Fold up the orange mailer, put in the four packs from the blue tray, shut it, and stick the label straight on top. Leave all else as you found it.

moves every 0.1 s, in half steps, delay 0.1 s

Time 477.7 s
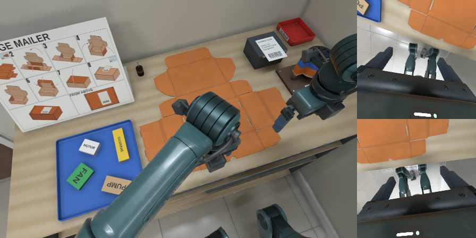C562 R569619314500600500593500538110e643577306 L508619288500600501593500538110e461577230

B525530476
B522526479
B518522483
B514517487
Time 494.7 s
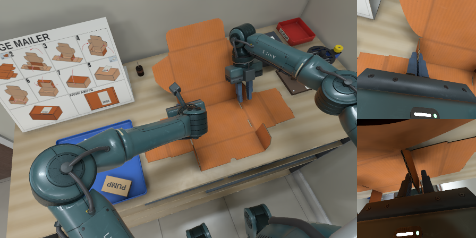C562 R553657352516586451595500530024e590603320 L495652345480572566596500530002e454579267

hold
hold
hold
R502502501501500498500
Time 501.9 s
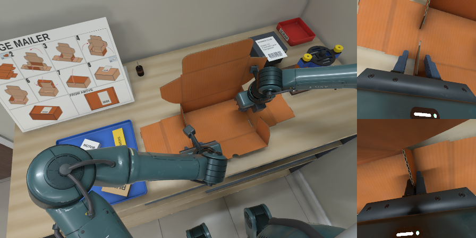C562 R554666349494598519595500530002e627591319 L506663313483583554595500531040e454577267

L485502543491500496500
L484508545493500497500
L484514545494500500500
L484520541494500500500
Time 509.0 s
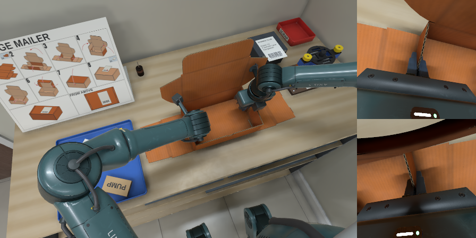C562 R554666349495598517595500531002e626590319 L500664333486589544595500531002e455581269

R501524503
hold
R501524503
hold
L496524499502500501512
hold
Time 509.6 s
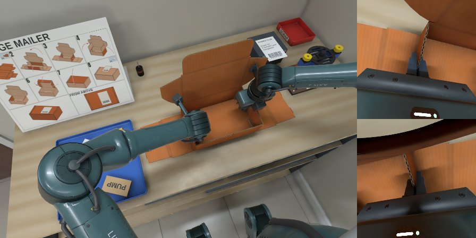C562 R554666349494598517595500531002e626591319 L500664333486588544595500531004e455581269

L496522499504502501500
L495522502506502502500
L493522506507500503500
L494524509509500504500
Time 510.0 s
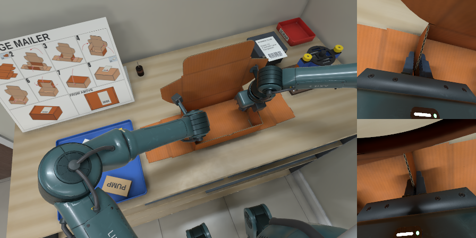C562 R554666349494598519595500531002e626590319 L499665333486588545595500531014e455581269

L494526510
L493526512507502503500
L492528514509500504500
hold
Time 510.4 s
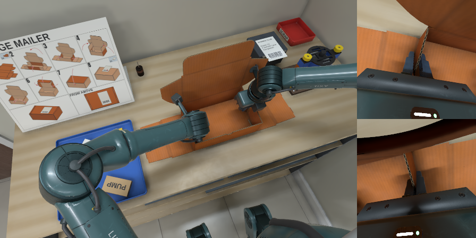C562 R554666349494598519595500531002e626591319 L499665335485587548595500530014e455582269

hold
hold
L494528504502500501486
hold
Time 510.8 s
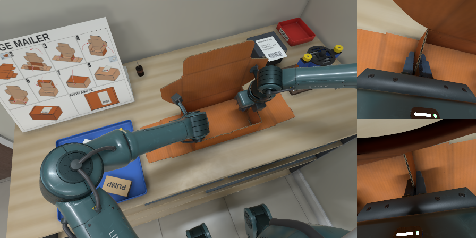C562 R554666349494598519595500531002e626591319 L499665335485586549595499531014e455582270

hold
hold
L499528504502500501500
hold
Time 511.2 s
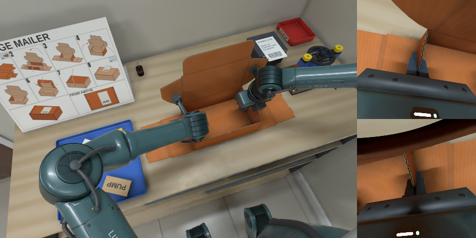C562 R554666349494598519595500531002e626591319 L498665335485586549595500530002e455582269

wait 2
R501516503496500499540
R499510504498500499540
R499502504500500500540
R499490504500500500540
R499450504500500500540
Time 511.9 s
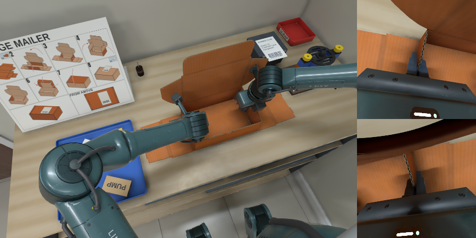C562 R554665350494598519595500531012e627590319 L499665336485586549595500530002e455581269

R501412503498500499540
R516406502494500500539
R538424502486500499500
R570466502475500499500
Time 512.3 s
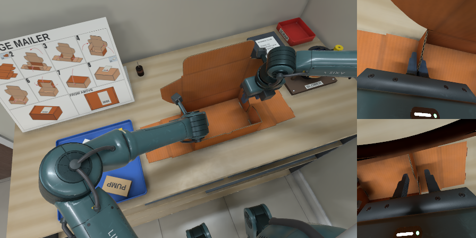C562 R559647349494599514595501531048e632583316 L499665336485586549595500530002e455581269

R594502503470500499500e564510480
R604534505477500499500
R595550504489500500500
R593562505
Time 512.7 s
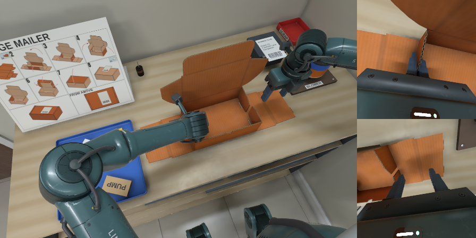C562 R577649349494600499595506530060e642586313 L499665336485586549595500530002e455581269

R586560506498500499500
R552540504
R516516504
hold
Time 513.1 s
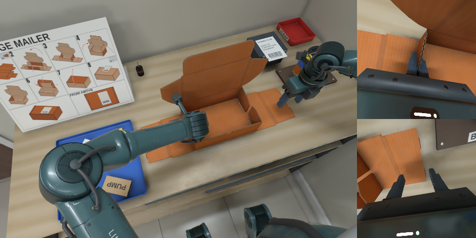C562 R591659349494600498595507530060e655592307 L499665336485586549595500530002e455581269

hold
hold
hold
R499520504
R499536504
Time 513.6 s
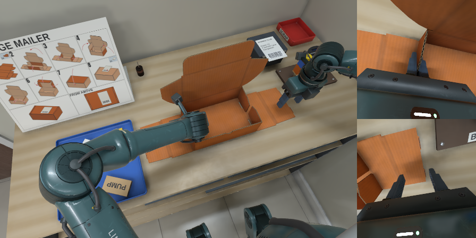C562 R591659349494600499595506530060e654592307 L499665336485586549595500530002e455581269

R499538504
R497528503
R496520500
R494514500
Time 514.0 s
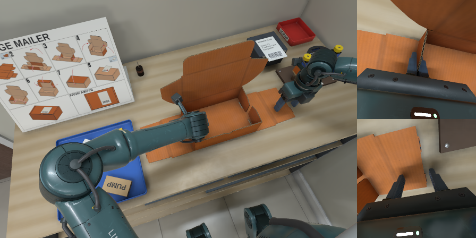C562 R591666349494600498595506530060e654595308 L499665336485586549595500530002e455581269

R489508500
R487504499
R486504499
R486502499
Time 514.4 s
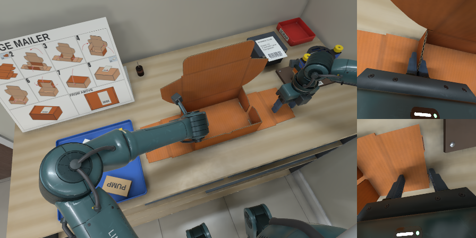C562 R589667349494600499595506530060e653595309 L499665336485586549595500530002e455581269

R487494499
R488484497e496486500
R484472498
R482468497
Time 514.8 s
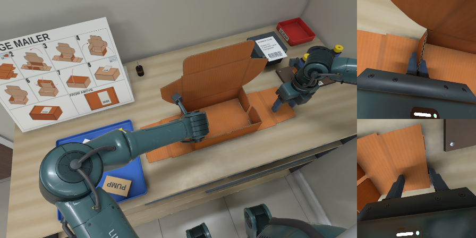C562 R589664349496600499595505530061e652593309 L499665336485586549595500530002e455582269

R476464495
R471462493
R465464490
R457466489497498507500
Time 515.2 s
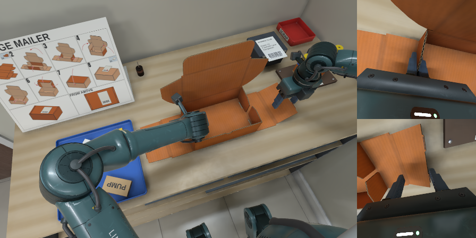C562 R586656348496600499595504530061e651591309 L499665336485586549595500530002e455582269

R451470487493498517500
R444472484491500527500
R440480483489500532500
R440490483489500534500
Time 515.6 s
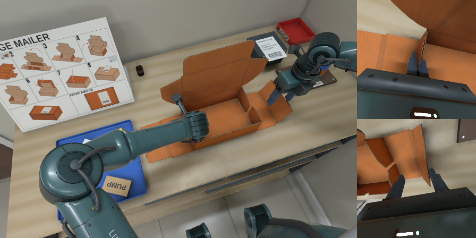C562 R575647344482598495594519530060e649589310 L499665336485586549595500530002e455582269

R446502485486500535500
R449510486486500535500e512524498
R457516489487500533500e512526498
R463520490489500532500e515530495
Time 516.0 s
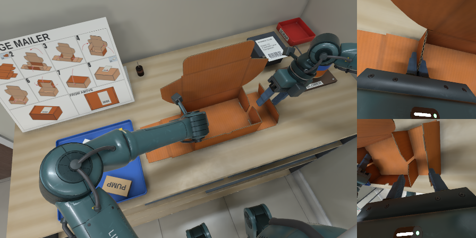C562 R566646341462592488587540528059e650592310 L499665336485586549595500530002e455582269

R471524493490500530500
R478518496491500527500
R499506504499500504500
R521498513507500477500
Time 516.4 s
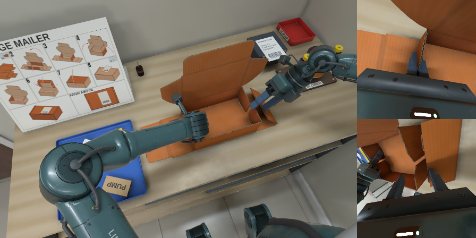C562 R561649340446583483579556526060e653598309 L499665336485586549595500530002e455582269

R542510525515500452500
R554530539519500441500
R545548539519500447500e452472522
R525558534514500458500e452484522
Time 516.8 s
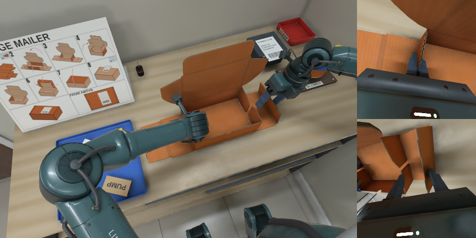C562 R571654346480598494593521530060e646591312 L499665336485586549595500530002e455581269

R509560525509500471500e455500521
R498558521505500483500e463510517
R495544513
R495532507
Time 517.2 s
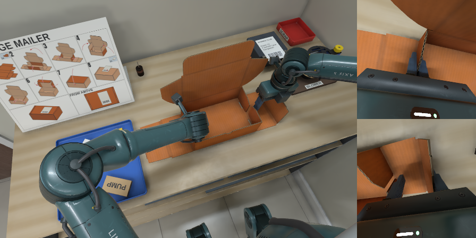C562 R572665349494600498595506531060e638592316 L499665336485586549595500530002e455581269

R491518501
R488506497
R486504497
R487502499
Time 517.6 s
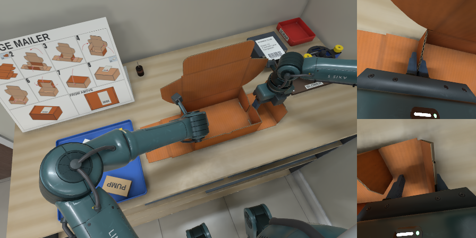C562 R570667349494600498595506531060e637593316 L499665336485586549595500530002e455581269

R489492500
R494480500499500504500
R491466501496500516500
R487460499491500527500
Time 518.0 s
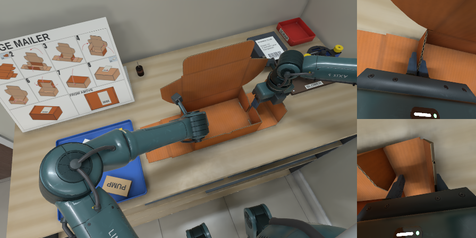C562 R569663349490599497595510530060e639592316 L499665336485586549595500530002e455581269

R484458498487500533500
R480460496487500533500
R484474496493500523500
R490490498
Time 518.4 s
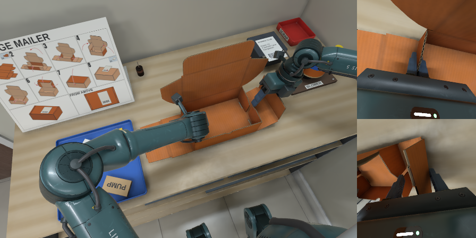C562 R567655348470595491591531529060e645594313 L499665336485586549595500530002e455581269

hold
hold
hold
R480486496493498517535
R467470491487498532500
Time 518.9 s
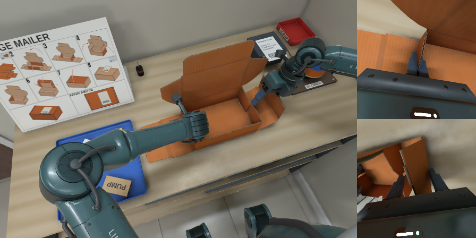C562 R567654348469595491590532529061e646595312 L499665336485586549595500530002e455581269

R458464487485500537500
R458464487485500537500
R458468487486500540500e513518494
R458474487486500540500
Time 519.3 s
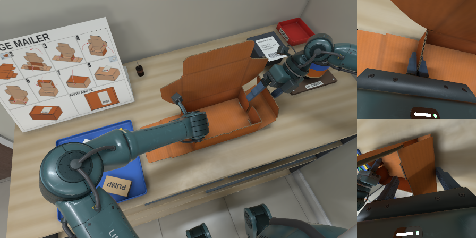C562 R561646346449585484581553526096e649597311 L499665336485586549595500530002e455581269

R460486488485498537500
R467494491486500535500
R476494495491500527500
R478496496496500516500
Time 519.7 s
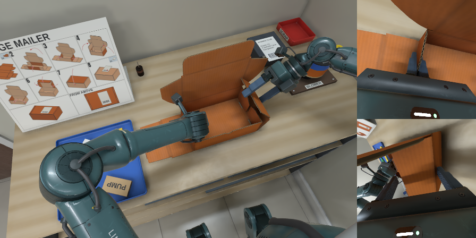C562 R553641344428566477562576520095e652603310 L499665336485586549595500530002e455582269

R484500498497500507500
hold
hold
R495508502501502498460
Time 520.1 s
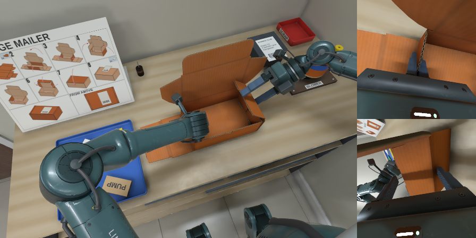C562 R551641343425562477559578519095e651604310 L499665336485586549595500530002e455582269

R494516504505502493460
R495520507508504490460
R496524509511506487466
R499528513516510481500
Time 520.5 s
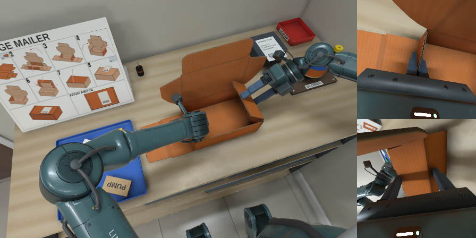C562 R551644344428567481564574521068e651603310 L499665336485586549595500530002e455582269

R499528514520512476500
R497526514525512475500e490462503
R495526513529514477500e488462504
R494524515529514475500
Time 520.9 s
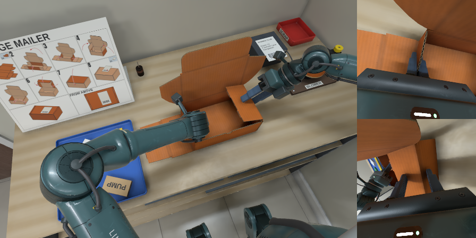C562 R552648346441580498578558526048e649596311 L499665336484586549595500531002e455582269

R494518515529512475500
R494518515531510476500
R493518517531510476500
R493520517529508475500
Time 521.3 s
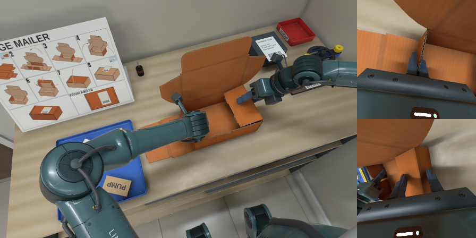C562 R551651347454587519587540529048e645590312 L499664336484586549595500531002e455581270

R494522515528506472500
R497520514527506474500
R499520514527504476500
R499518514526502478500e455484510
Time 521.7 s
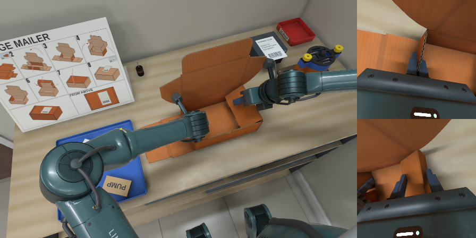C562 R549654350473587541594514530048e634585316 L499664336484586549595500531002e455581270

R499516513524502482500e460488508
R501510509515502489500e474494505
R501508507
hold
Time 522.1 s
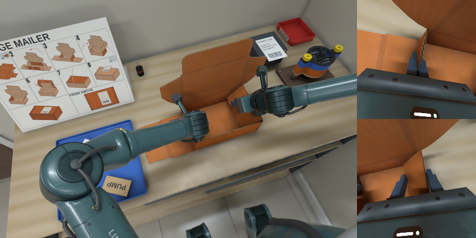C562 R549656351482583553595501531048e628583317 L499664336484586549595500531002e455581270

hold
R510508508501500498461
R517510511
R523512513
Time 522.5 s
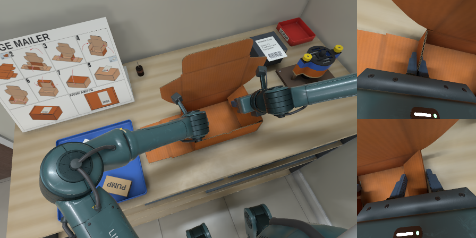C562 R550657351482583554595500531042e630584317 L499664336484586549595500531002e455581269

R522512511
R519512512
R517518511 L495530502
R512524509499502497500
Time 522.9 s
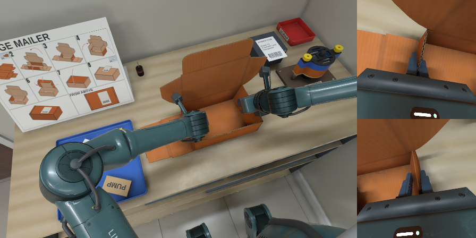C562 R552658352482582554595501531016e632585317 L499664336485586549595500530002e455581270

R508530507
R508540507
R508548507
R506556507
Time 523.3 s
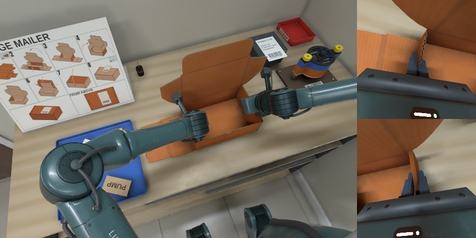C562 R553658352481581556595501531012e632586317 L499664336485586549595500530002e455582270

R507558505
R505554504
R505554504
hold
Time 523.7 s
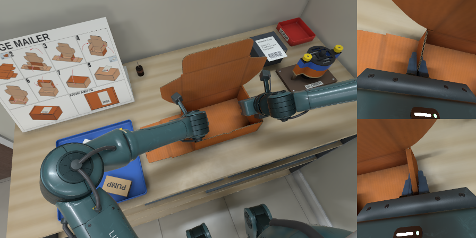C562 R553661353482581556595500530010e632587317 L499664336485586549595500530002e455582270

hold
R505550504
hold
hold
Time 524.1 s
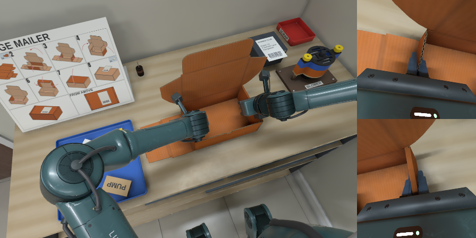C562 R553662353483582554595500530010e631588318 L499664336485586549595500530002e455582270

hold
hold
R502550505
R502554505
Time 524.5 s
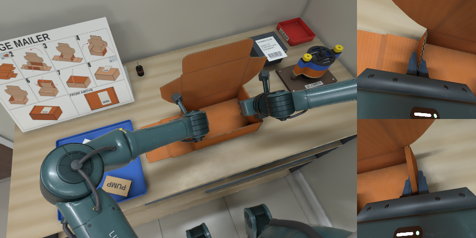C562 R553662352483583554595500530009e631588318 L499664336485586549595500530002e455582270

hold
hold
hold
hold
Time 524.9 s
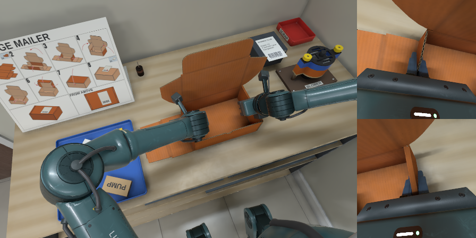C562 R553663352484583553595500530009e631588318 L499664336485586549595500530002e455582270

hold
R501536507502498501495
R501522507502498501495
R501510507503498503495
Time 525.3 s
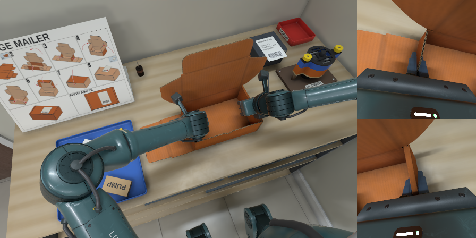C562 R554663352484584552595499530009e631587318 L499664336485586549595500530002e455582270

R501502507
R501500507
hold
hold
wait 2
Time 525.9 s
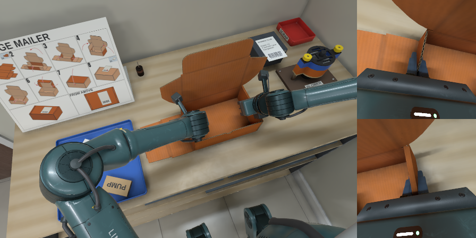C562 R554663352484584552595499530008e631587317 L499664336485586549595500530002e455581269

R501510507503498503510
R501520507
R501532507e497512503
R504540506
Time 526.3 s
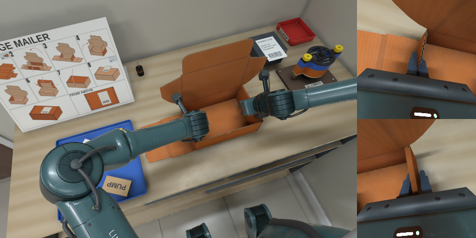C562 R553662352483583553595500531018e631587317 L499664336485586549595500530002e455581270

R503542508503500499500
R505542509503500499491
hold
hold
